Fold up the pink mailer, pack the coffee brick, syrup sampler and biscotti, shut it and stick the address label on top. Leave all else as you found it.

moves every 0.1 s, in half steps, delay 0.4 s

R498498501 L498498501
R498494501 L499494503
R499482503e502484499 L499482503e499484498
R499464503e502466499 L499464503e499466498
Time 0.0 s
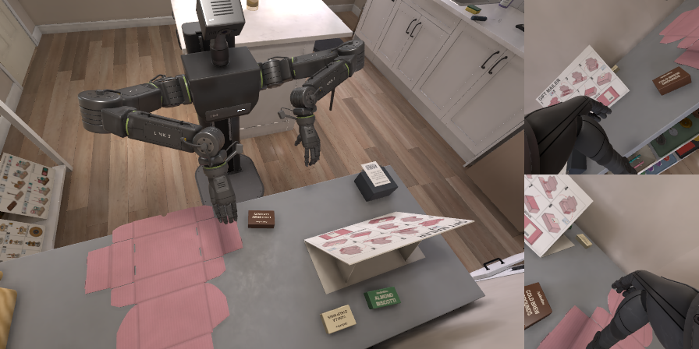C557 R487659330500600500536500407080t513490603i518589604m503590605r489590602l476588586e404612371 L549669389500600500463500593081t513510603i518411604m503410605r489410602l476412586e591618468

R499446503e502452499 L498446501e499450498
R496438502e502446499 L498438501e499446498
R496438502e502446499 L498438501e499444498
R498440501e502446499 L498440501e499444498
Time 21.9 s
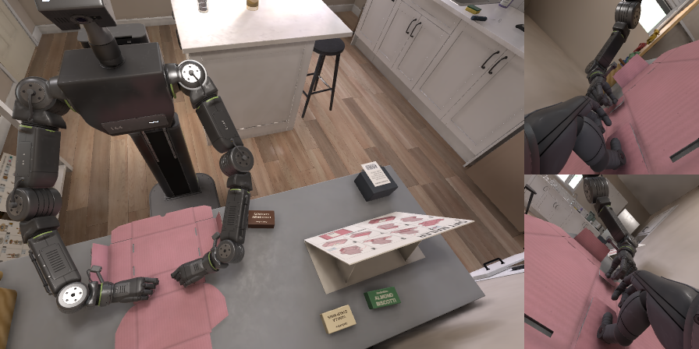C557 R426714282541591509588458520013t514522590i515558592m505537562r492534555l482533550e347664328 L450714290461591484584542535013t514478590i514442591m505463562r492466555l482467550e489663373

Lt500502501
Rt500497501
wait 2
R493478513 L497478513t500501500
R486458525499502503500 L494456528501498497500
R478448550497506513500e411480499 L488448551505494488500e573478550
R474454572496512522500t500496500i499503500e398466499 L478456570510488477500
R472468593495520525500t499492500i498509500 L471478574516484469500t500499499
R470478608497526520500 L468502564519482468500
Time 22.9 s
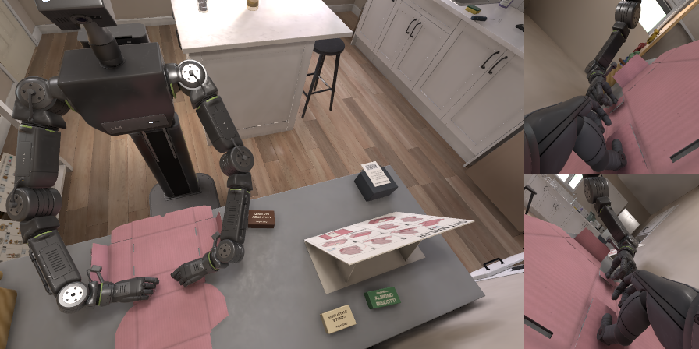C557 R426713282541591509588458520015t514520591i515558592m505537562r492534555l482533550e346664328 L450713290461591484584542535015t514480591i514442591m505463562r492466555l482467550e490663374

R470486617499532507500t499496499 L471524544521484467500
R470488626501536497500i500503500 L474538529521486467500
R471490632502536490500 L479544516518488470500
R474490637501536488500 L485544510514490475500
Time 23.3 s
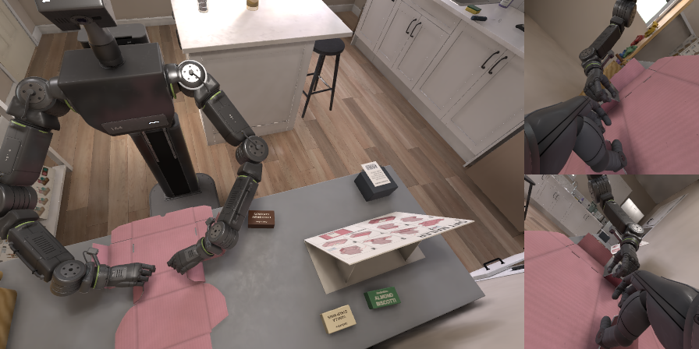C557 R422706292531595505594468515021t514515591i514561592m505537562r492534555l482533550e329659329 L448706299473595486586530542015t514481591i514442591m505463562r492466555l482467550e503658382

R476490636501536488500 L490538507
R478490631501536488500 L496534505
R479500617499534489500 L497532504
R481514598499532489500 L499530503
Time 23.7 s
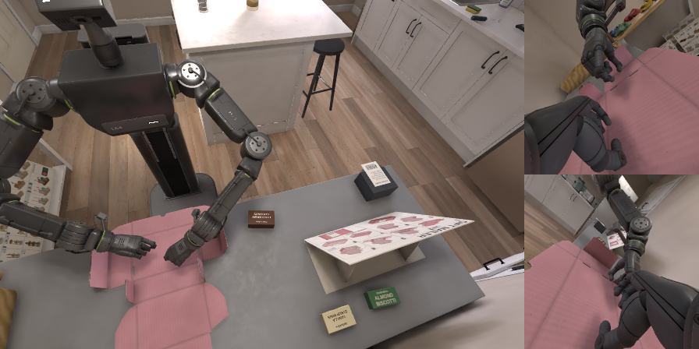C557 R417704311529596497596471496028t513511591i513567592m505537562r492534555l482533550e313654334 L444712306493600496585508552015t514480590i514442591m505463562r492466555l482467550e504653380

R486542564499522494500 L500526504t500500501i500499501
R493564531 L499524503502500499500i500499502
R497556508 L499524503t500499501i500501501
Lt500495500i500505500m500500498r500500498l501500499
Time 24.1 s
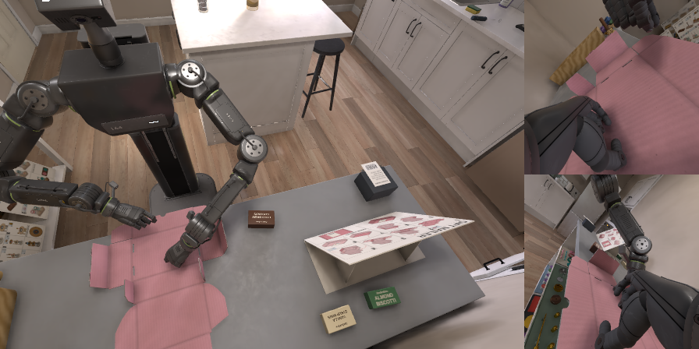C557 R413703334534594491591465476028t513511590i513568592m505537562r492534555l482533550e303664349 L443718306500600500584501554014t514480590i514443590m505463562r492466555l482467550e502654378

Lt501492499i501508499m500500497l501500498
Lt501492499i501508499r500500497
R502500499 Lt501493500m500500497l501500498
Lt500497501i500504501m500500497r500500498l500500498
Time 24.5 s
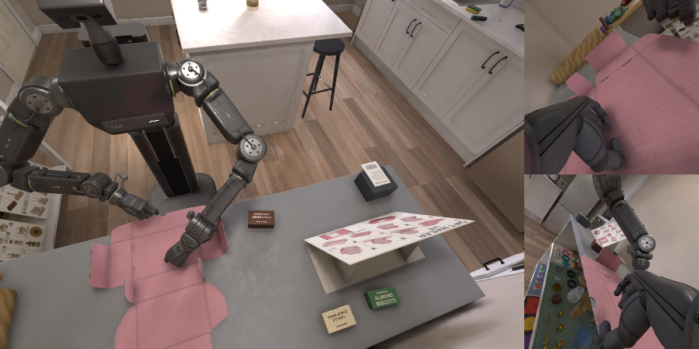C557 R412711342535593487587462468028t513511590i513568592m505537562r492534555l482533550e302672360 L443718306500600499584500555014t514479589i514442589m505463562r492466555l482467550e501654377

R502512499 Lt500502503i499500503r500500498
R499534498 Lt500504504i499498504m500500497r500500498l500500498
R500544491 Lt500505504r500500498
R505534479 Lt500506504i499497504r500499499l500499499
